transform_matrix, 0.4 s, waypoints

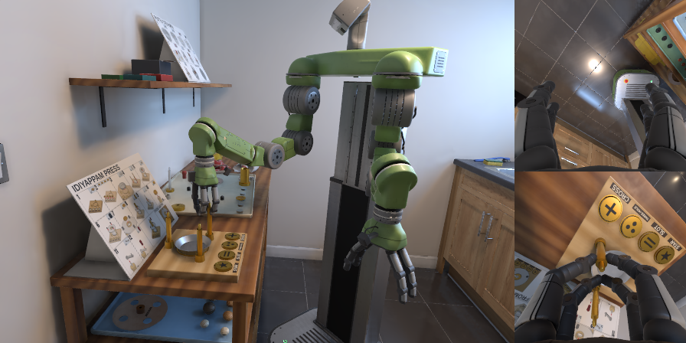R 548 -120 982, 1 1 -100, 4 100 1, 10, tips 19 -11 146, 18 15 146, -18 7 146, -18 -3 146. L 357 392 953, 0 0 -100, 0 -100 0, 126, tips 18 74 147, 18 -74 147, -18 -74 147, -18 74 147. Base. Camera 979 749 1378, -57 -78 -26, -81 58 4
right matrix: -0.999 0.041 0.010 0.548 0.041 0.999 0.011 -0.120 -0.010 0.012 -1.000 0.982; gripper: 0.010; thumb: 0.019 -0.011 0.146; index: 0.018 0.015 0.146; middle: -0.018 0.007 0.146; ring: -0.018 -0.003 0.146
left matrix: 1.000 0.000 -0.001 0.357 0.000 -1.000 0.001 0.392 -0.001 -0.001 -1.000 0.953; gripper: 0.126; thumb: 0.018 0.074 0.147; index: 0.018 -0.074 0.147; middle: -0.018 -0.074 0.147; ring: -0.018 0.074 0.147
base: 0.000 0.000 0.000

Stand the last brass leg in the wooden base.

right matrix: -0.999 0.041 0.010 0.548 0.042 0.999 0.011 -0.120 -0.009 0.011 -1.000 0.969; gripper: 0.000; thumb: 0.019 0.006 0.137; index: 0.018 -0.010 0.134; middle: -0.018 -0.016 0.133; ring: -0.018 0.020 0.132
left matrix: 1.000 -0.001 0.000 0.357 -0.001 -1.000 0.001 0.392 0.000 -0.001 -1.000 0.953
